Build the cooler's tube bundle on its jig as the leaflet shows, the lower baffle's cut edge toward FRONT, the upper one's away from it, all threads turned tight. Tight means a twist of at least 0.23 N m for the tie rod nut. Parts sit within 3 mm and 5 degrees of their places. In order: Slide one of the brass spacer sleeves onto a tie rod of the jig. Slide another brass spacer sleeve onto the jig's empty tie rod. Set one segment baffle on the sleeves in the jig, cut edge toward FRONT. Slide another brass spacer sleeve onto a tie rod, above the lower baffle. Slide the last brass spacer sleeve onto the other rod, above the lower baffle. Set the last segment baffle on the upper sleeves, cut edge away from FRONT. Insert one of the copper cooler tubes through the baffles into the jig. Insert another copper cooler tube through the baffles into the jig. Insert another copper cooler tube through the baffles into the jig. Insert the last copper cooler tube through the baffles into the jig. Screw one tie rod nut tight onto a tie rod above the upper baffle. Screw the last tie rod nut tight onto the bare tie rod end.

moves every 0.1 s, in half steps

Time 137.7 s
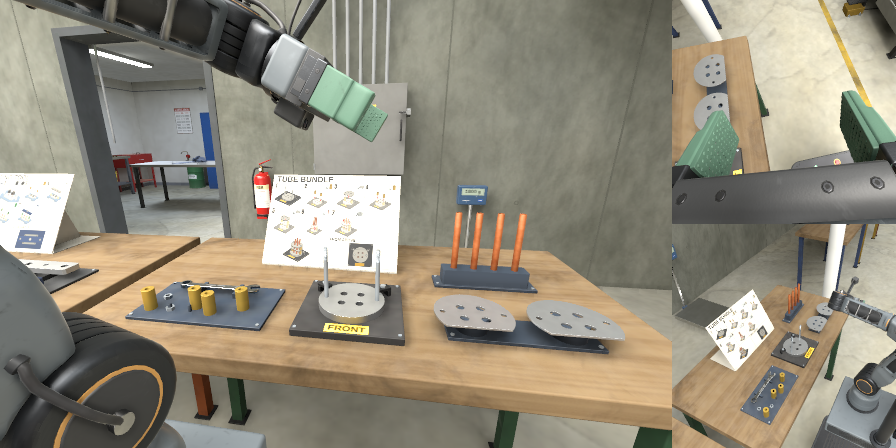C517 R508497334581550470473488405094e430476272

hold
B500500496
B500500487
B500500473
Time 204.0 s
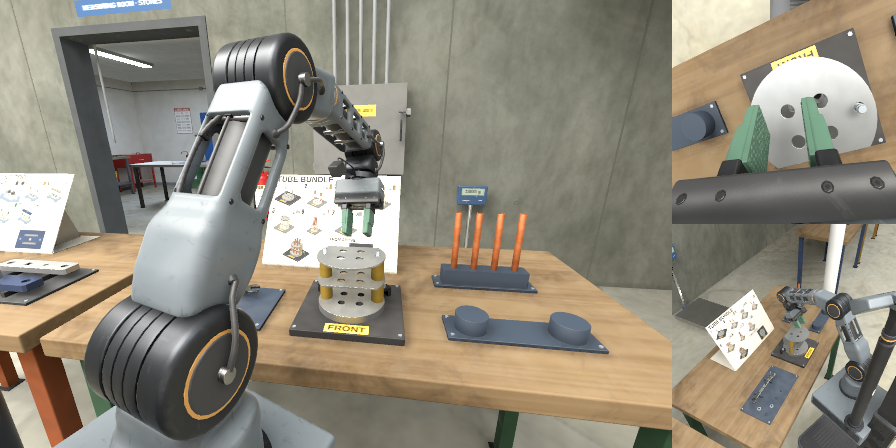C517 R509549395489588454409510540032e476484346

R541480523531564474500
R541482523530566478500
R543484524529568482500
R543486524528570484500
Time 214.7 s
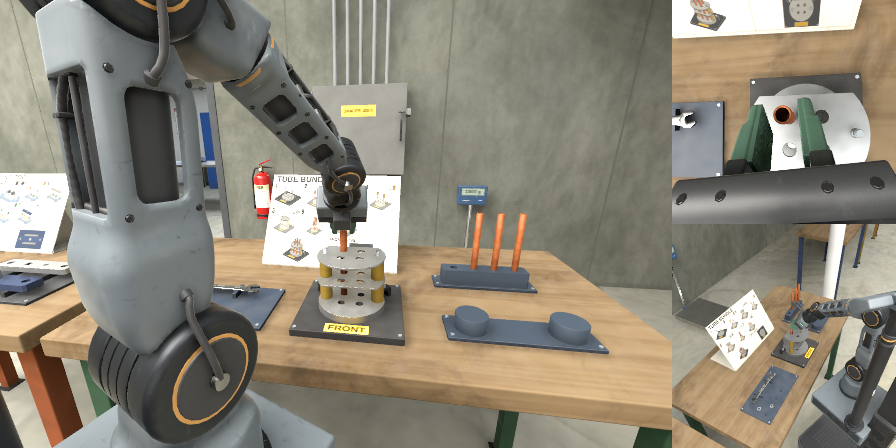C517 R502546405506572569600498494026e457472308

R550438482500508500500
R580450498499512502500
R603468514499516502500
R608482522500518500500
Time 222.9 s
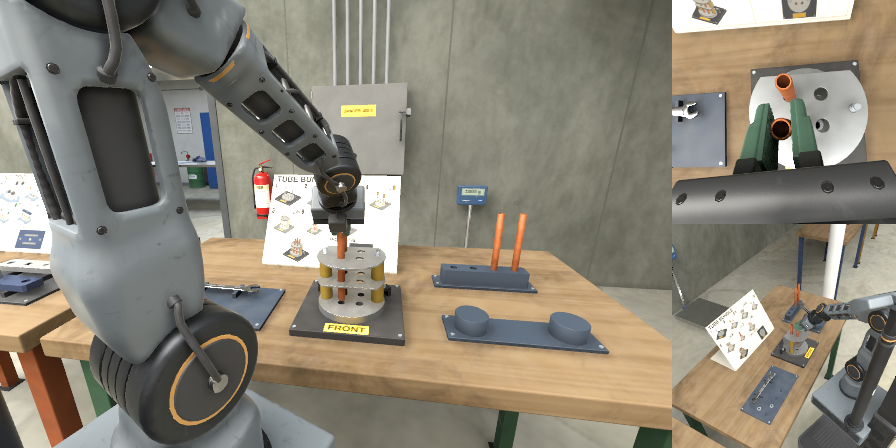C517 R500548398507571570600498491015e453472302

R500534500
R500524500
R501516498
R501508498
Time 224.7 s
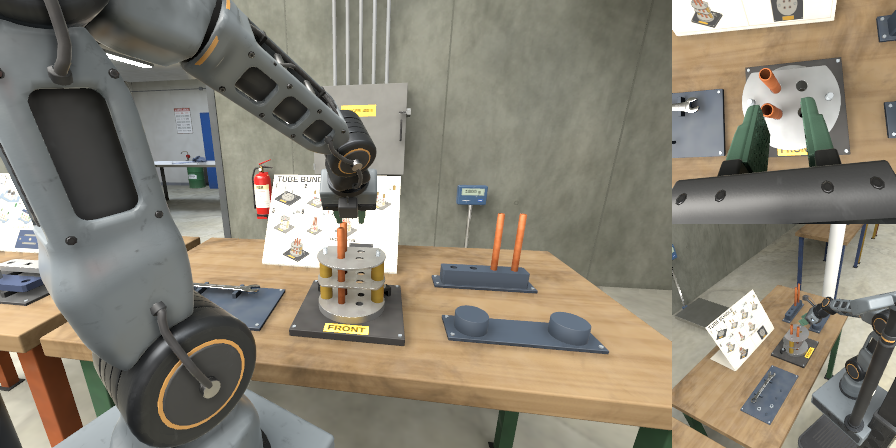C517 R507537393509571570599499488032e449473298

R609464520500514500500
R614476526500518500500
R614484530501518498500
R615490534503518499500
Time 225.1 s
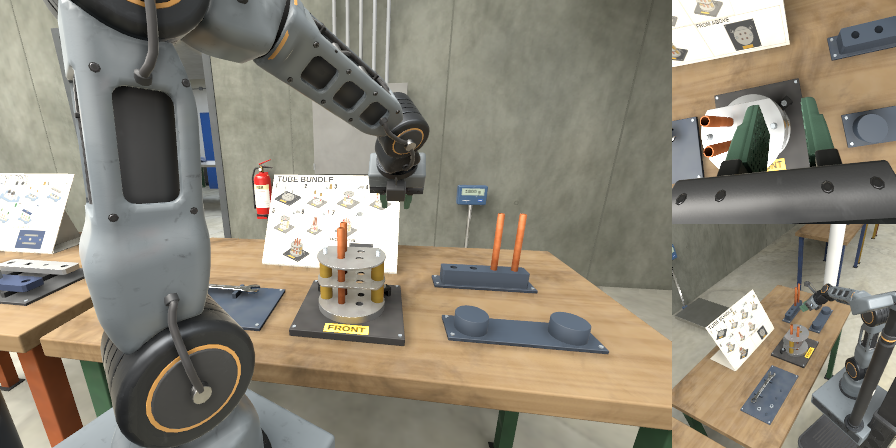C517 R531532398517571568597499477032e459472310

R614496536503518499500
R614500536501518498500
R614502538501518498500
R613506540502520501500
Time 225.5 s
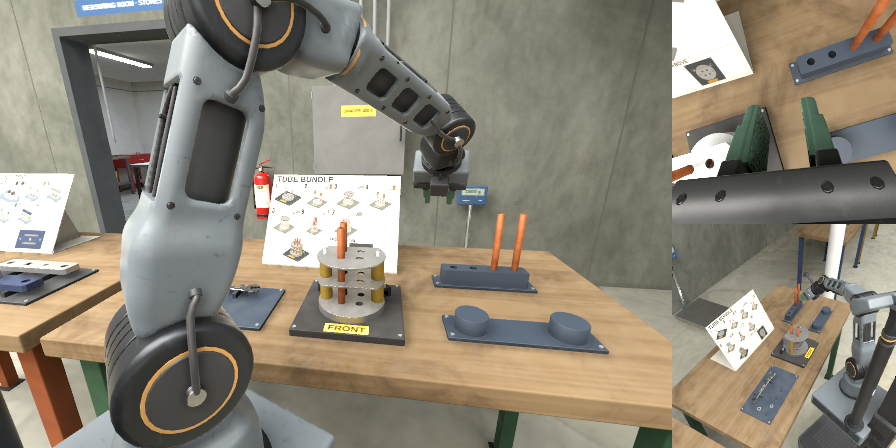C517 R555533405525571566594499465032e475475322

R613510540502520501500
R613512542501518498500
R612516544501518498500
R609520545501518498500
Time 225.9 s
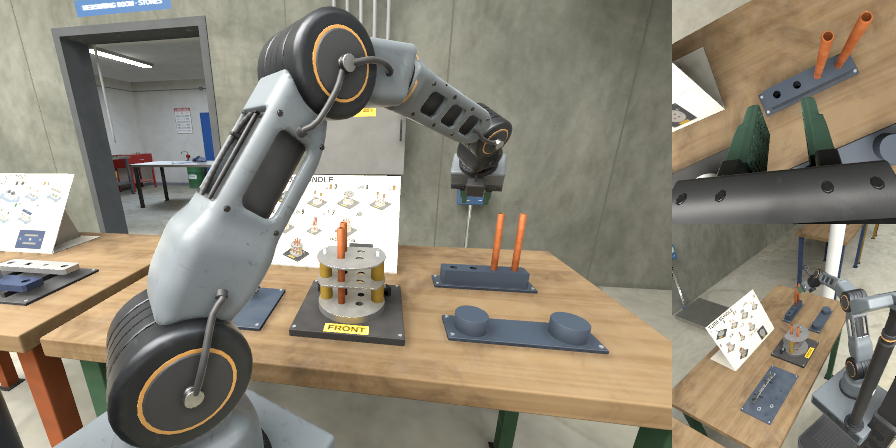C517 R579535414534571562588499453032e492484333

R605524546503516499500
R594528542503512499500
R569530534501508498500
R540528525
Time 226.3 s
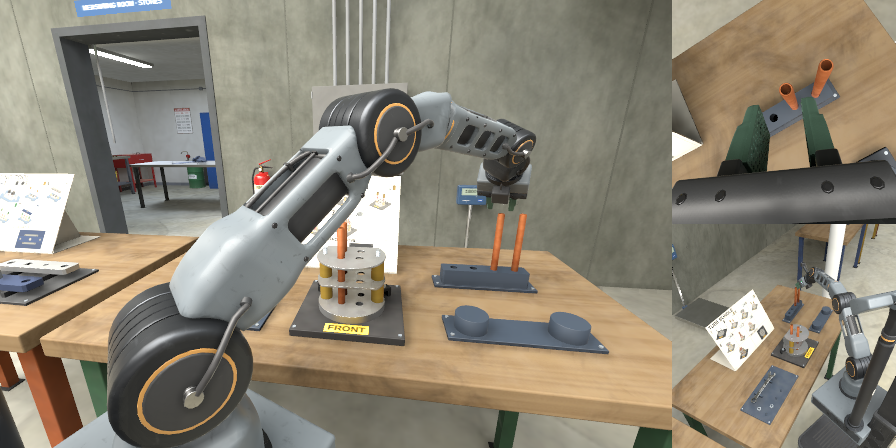C517 R597541421538571560585499447032e507500343

R516516516
hold
hold
hold
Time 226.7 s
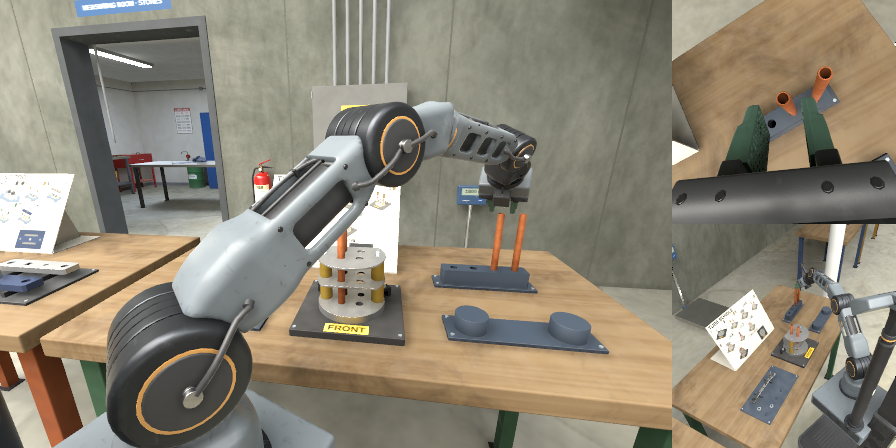C517 R598542422539570560585499447032e509503344

R503514509
R509530518
R514544523
R515548526
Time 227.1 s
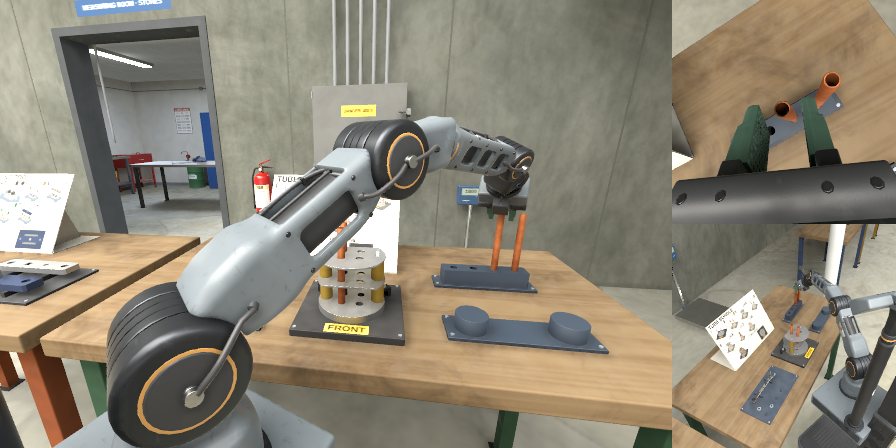C517 R600549426539570560585499447032e511507347

R512542523
R510532516
R506514508
hold
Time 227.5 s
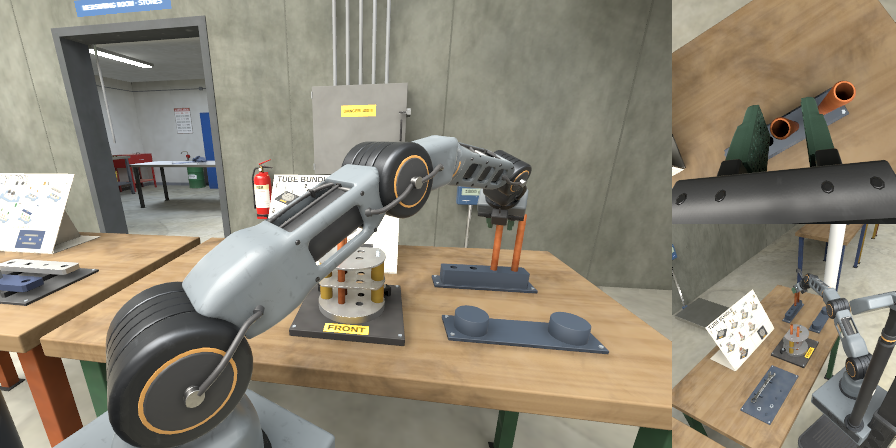C517 R602555429539570560585499447032e514514349

R500500500
hold
R500500500500500500468
hold
hold
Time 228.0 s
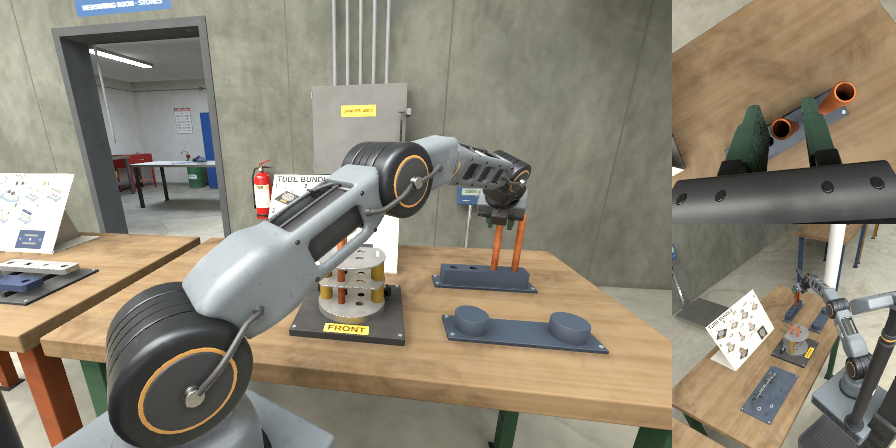C517 R601555429539570560585499447032e514514349

hold
hold
hold
hold
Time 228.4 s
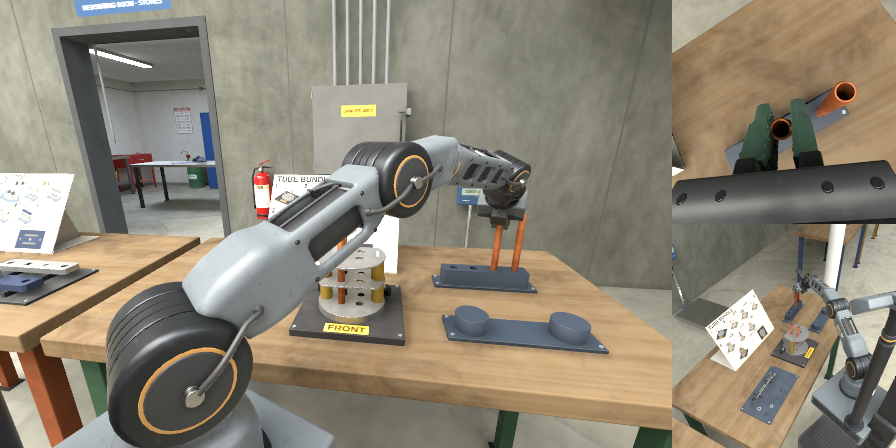C517 R601555429539570560585499447016e514514349

hold
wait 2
R501482498
R501462498
R500434500
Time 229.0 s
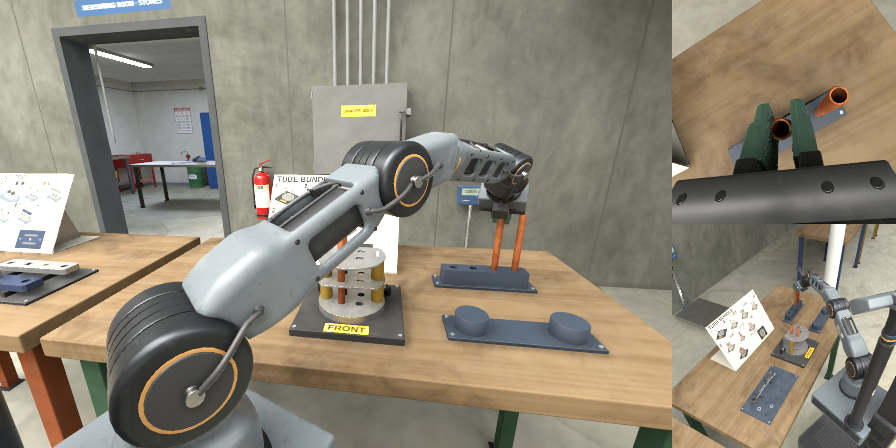C517 R602550429539570560585499447016e513514349

R494418498
R471412493500498500500
R445416487501494498500
R421428479501488498500
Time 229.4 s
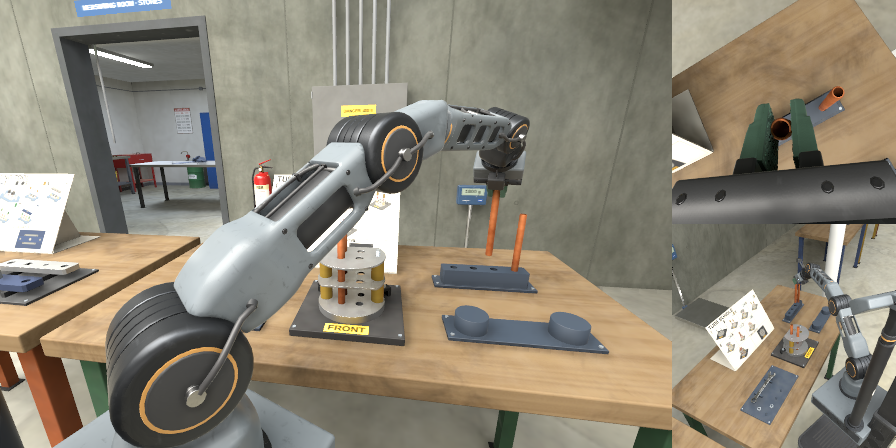C517 R594532427538570561586498449016e509505347

R407442475500486500500
R399458474499484502500
R395464475499484502500
R393470472499484502500
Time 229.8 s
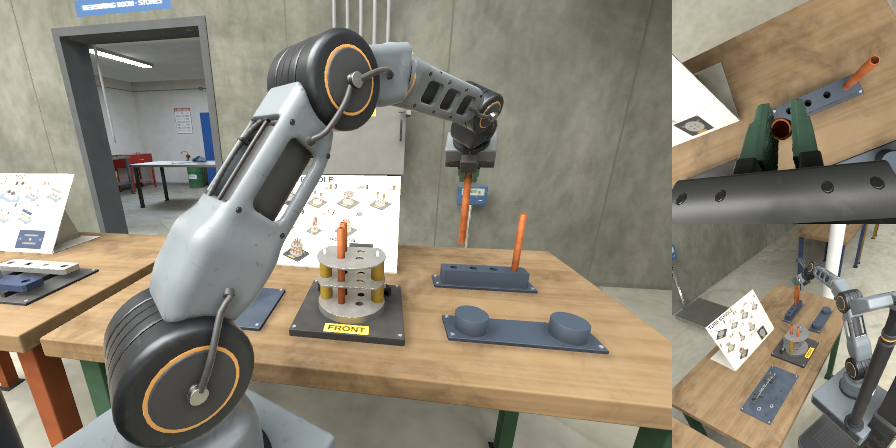C517 R573523422531570565591499459016e493487337

R391474472499482502500
R391478474500482500500
R391482474500482500500
R390484471499482502500
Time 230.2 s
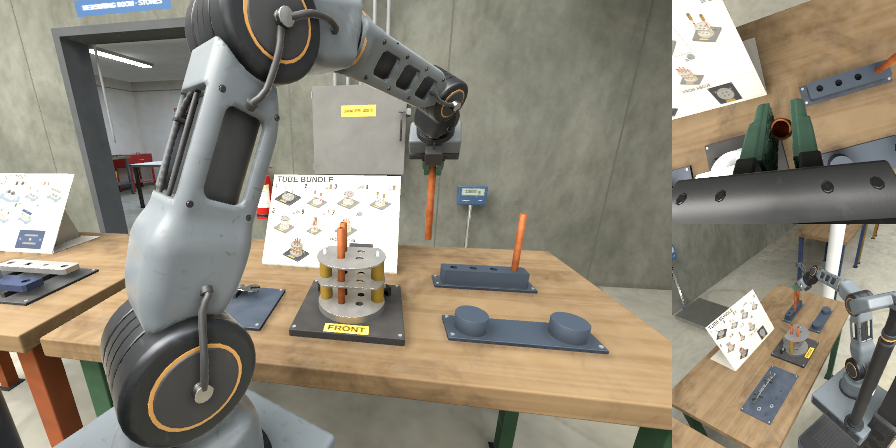C517 R549519416522570568595499470016e478477326

R390486471497484501500
R390490471498484499500
R390492471500484500500
R395496473499486502500
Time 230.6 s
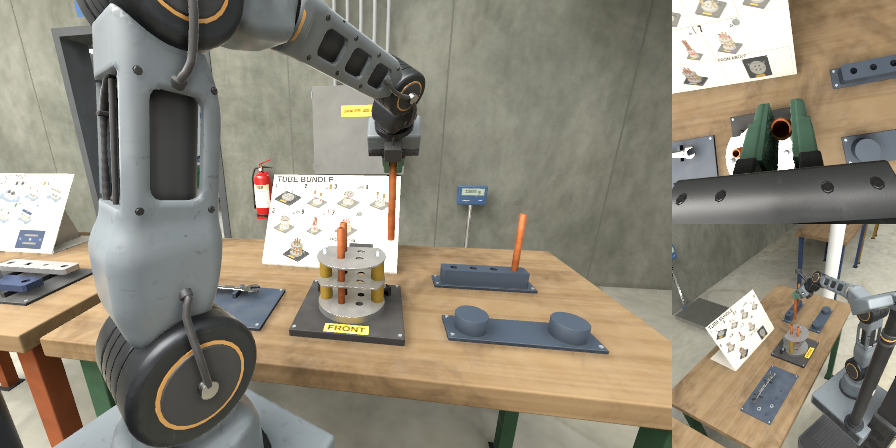C517 R526516410515570570598498481016e463472314

R403500475499488502500
R424506482
R452510487
R478508495
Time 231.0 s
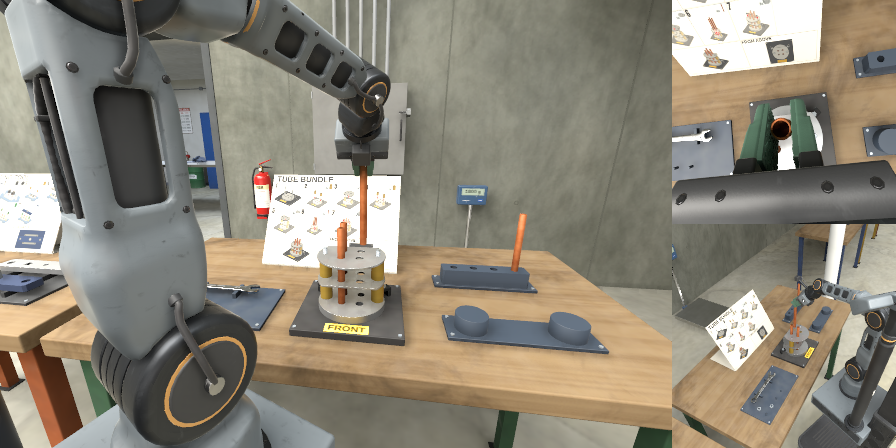C517 R512518407512570570599499485016e455472305

R492502499500498500500
hold
hold
R502506501
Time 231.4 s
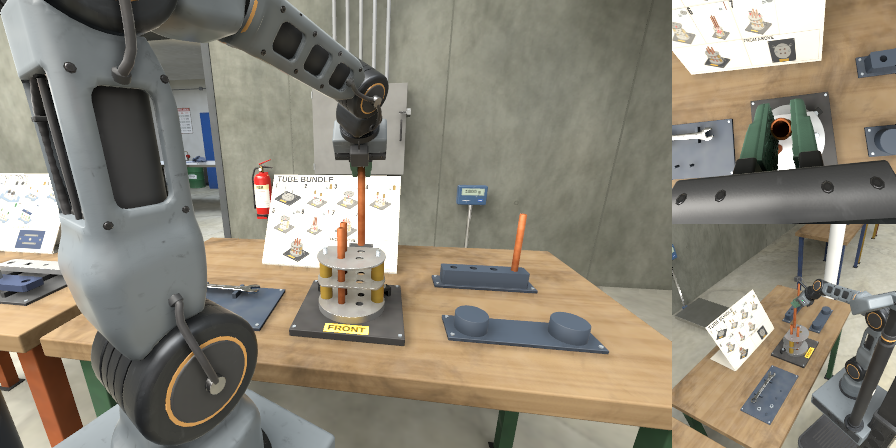C517 R512518407511570571599499486016e455472305

R503514499
R501518498
R499518497
R500520500
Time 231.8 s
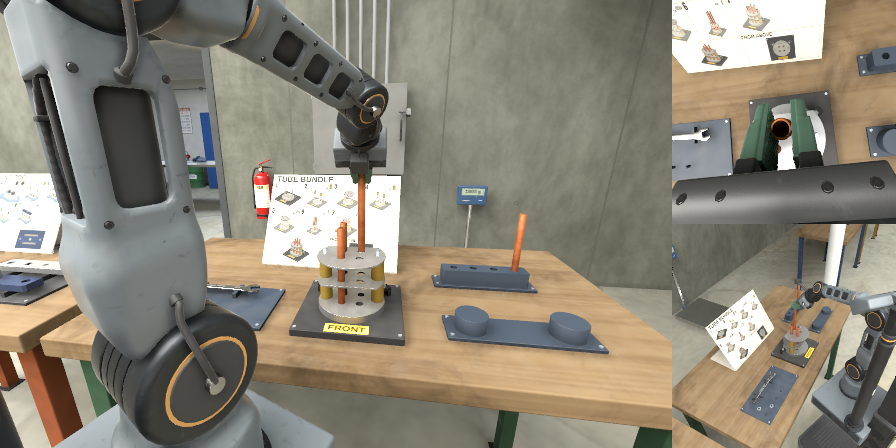C517 R512522407511570571599499485016e455472305

R500524500
R500530500
R500536500
R500542500
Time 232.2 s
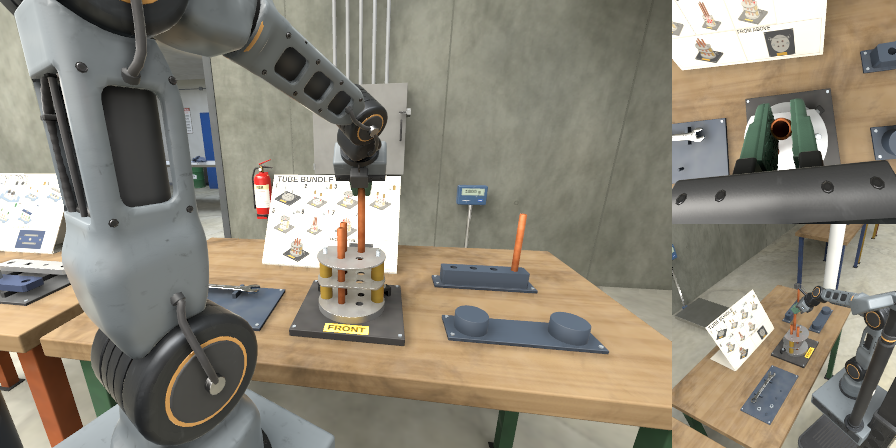C517 R512529407511570571599499485016e456472306

R500544500
R500546500
R500544500
R501544498
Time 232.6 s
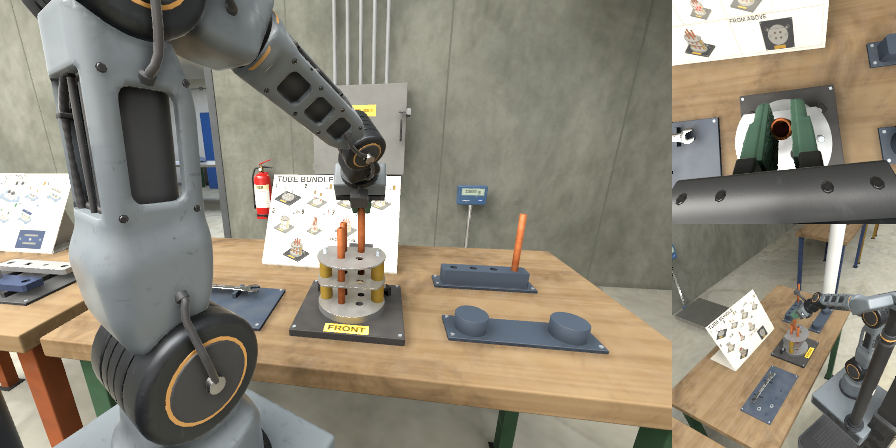C517 R512538407511570570599499485016e458472309

R501544498
R500544500
R500544500
R500540500
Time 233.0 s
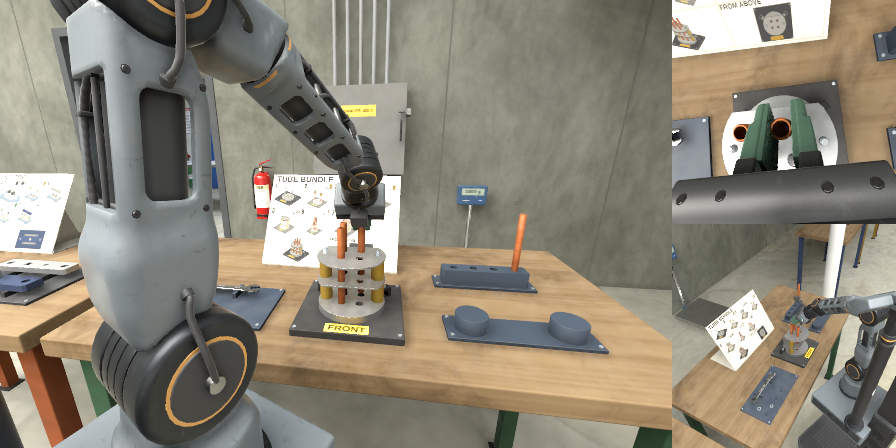C517 R512548407511570570599498485016e461472312

R501532498
R501524498
R500516500
R500508500
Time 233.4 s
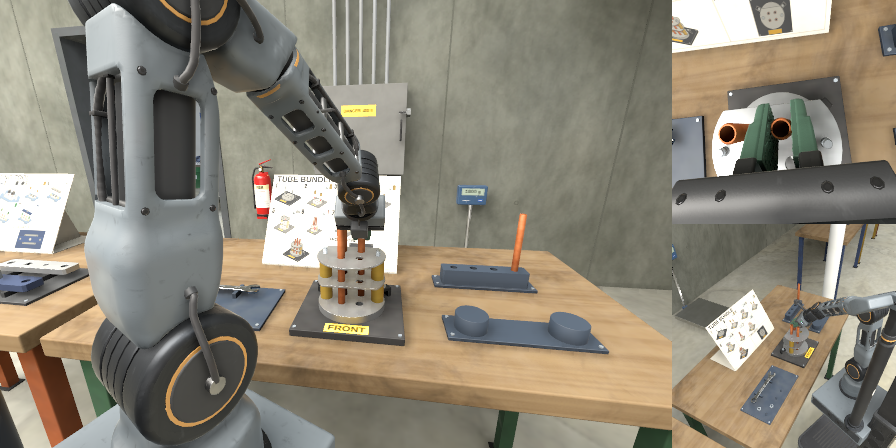C517 R512553407511570570599499485016e462472315

hold
hold
hold
R500502500497500501511
hold
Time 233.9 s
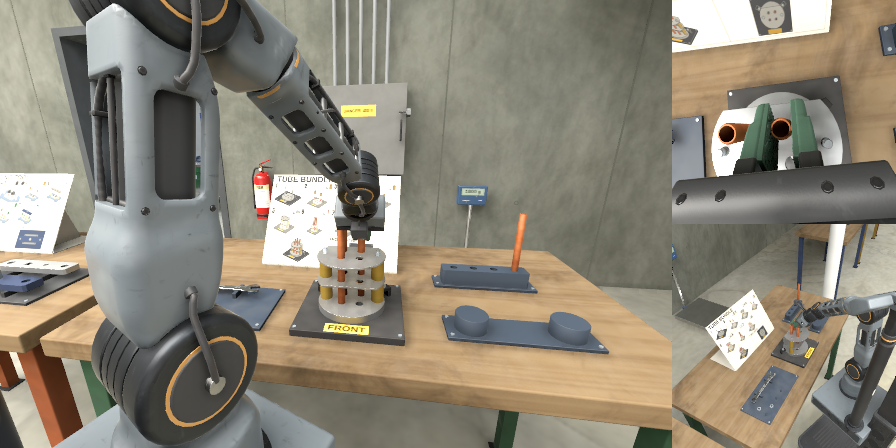C517 R512553407511571570599499485016e463472315

R500502500500500500500
hold
hold
hold
